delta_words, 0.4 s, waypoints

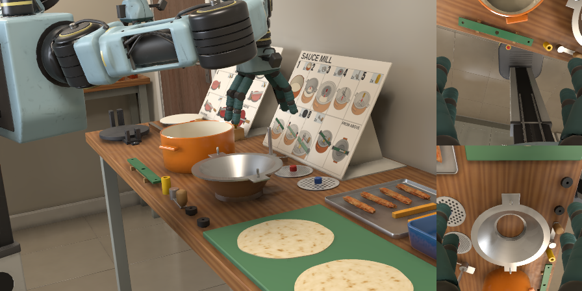R 66 270 1274, 0 100 0, -92 0 -39, 112, tips 19 -66 131, 19 66 131, -19 66 131, -19 -66 131. L -208 164 1584, 0 100 0, 62 0 -78, 112, tips 19 66 131, 19 -66 131, -19 -66 131, -19 66 131. Base. Camera 490, -2 25 97, 100 8 0

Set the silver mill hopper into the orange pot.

R down 45 away 1 close 31t500520499i500483499m500483499r500517499 L right 26 down 31 near 9 ccw 10 close 31t500480500i500519501m500519501r500481501
